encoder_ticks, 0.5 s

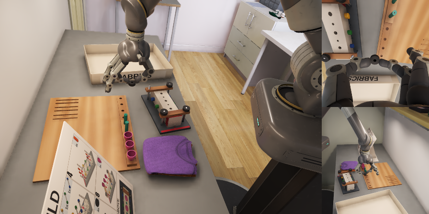R joints 3 35 -12 106 0 46 -66, 581 -113 119, 1 1 -100, 85 53 1, 19, tips 0 -24 158, 30 94 176, 0 19 160, -30 95 176. Torso joints 773. Camera 368 574 588, 10 -77 -62, -96 -23 14
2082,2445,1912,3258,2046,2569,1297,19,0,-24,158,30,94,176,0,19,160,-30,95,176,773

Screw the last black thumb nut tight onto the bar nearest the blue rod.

2201,2419,2026,3282,1935,2567,906,5,0,-16,154,30,94,176,0,7,154,-30,95,176,773
